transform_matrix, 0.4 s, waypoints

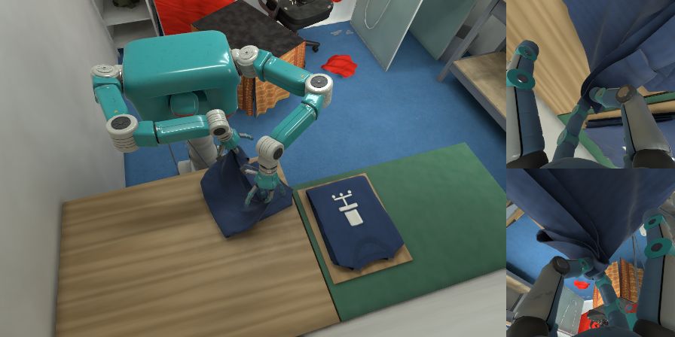R 320 159 186, -13 26 -96, -96 -27 6, 0, tips 0 -4 121, 75 0 122, 0 7 125, -76 0 122. L 560 226 187, 37 -12 -92, -90 -26 -33, 0, tips 0 8 120, 75 0 122, 0 -5 124, -75 0 122. Base. Camera 966 95 1132, -49 10 -86, 20 98 0
right matrix: 0.245 -0.961 -0.130 0.320 -0.926 -0.271 0.263 0.159 -0.288 0.056 -0.956 0.186; gripper: 0.000; thumb: 0.000 -0.004 0.121; index: 0.075 0.000 0.122; middle: 0.000 0.007 0.125; ring: -0.076 0.000 0.122
left matrix: 0.203 -0.905 0.374 0.560 -0.957 -0.265 -0.121 0.226 0.208 -0.333 -0.920 0.187; gripper: 0.000; thumb: 0.000 0.008 0.120; index: 0.075 0.000 0.122; middle: 0.000 -0.005 0.124; ring: -0.075 0.000 0.122
base: 0.000 0.000 0.000

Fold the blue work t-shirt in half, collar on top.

right matrix: 0.244 -0.961 -0.131 0.321 -0.926 -0.271 0.263 0.159 -0.289 0.057 -0.956 0.186; thumb: 0.000 0.023 0.097; middle: 0.000 -0.035 0.076
left matrix: 0.210 -0.903 0.374 0.560 -0.955 -0.271 -0.118 0.227 0.208 -0.332 -0.920 0.187; thumb: 0.000 -0.017 0.099; middle: 0.000 0.036 0.076; ring: -0.076 0.000 0.122
base: -0.001 0.000 0.000
